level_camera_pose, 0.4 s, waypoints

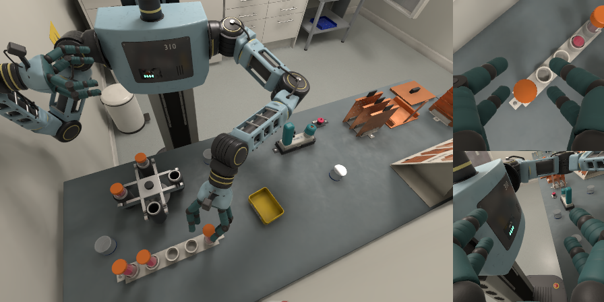R -336 354 480, 90 16 41, 35 29 -89, 85, tips 19 -51 131, 19 51 131, -19 51 131, -19 -51 131. L -32 583 154, -25 75 -61, -93 -1 37, 42, tips 19 29 131, 19 -29 131, -19 -30 131, -19 30 131. Base. Camera 1541, 3 82 57, 100 -4 0
R416588370590516541535529411085t500500500i500500500m500500500r500500500 L492646288475575439407499537042t500500500i500500500m500500500r500500500 B500500500

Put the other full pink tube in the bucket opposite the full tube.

Ri500500499m500500499r500500499 L493652288476575439407500537043t500499500m500499500
